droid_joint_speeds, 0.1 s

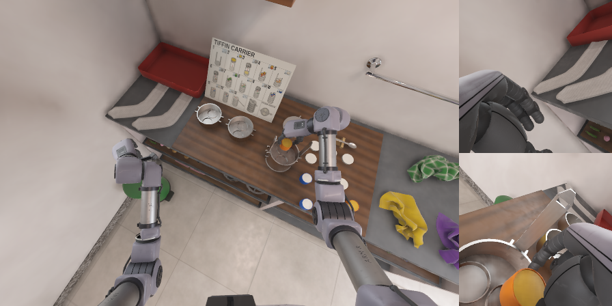R joints 27 14 82 50 -99 -70, 536 -268 147, 0 0 -100, 22 98 0, 28, tips 15 16 124, 23 74 126, 5 44 64, -12 42 57, -28 39 52. L joints 0 6 106 -26 -64 39, 499 379 175, 20 15 -97, -80 -55 -25, 32, tips 15 -23 124, 23 -71 125, 5 -70 125, -13 -70 122, -33 -71 109. Torso joints 569. Base. Camera 216 -2 856, 36 -1 -93, -3 -100 0

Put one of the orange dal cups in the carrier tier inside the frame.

[-0.02, -0.05, -0.31, -0.08, 0.23, -0.24, 0.87, 0.000, 0.000, 0.000, 0.000, 0.000, 0.000, 0.000, 0.000, 0.000, 0.000, 0.000, 0.000, 0.000, 0.000, 0.000, 0.00, 0.00, 0.00, 0.00, 0.00, 0.00, 0.66, 0.000, 0.000, 0.000, 0.000, 0.000, 0.000, 0.000, 0.000, 0.000, 0.000, 0.000, 0.000, 0.000, 0.000, 0.000, 0.000, 0.000, 0.000, 0.00]
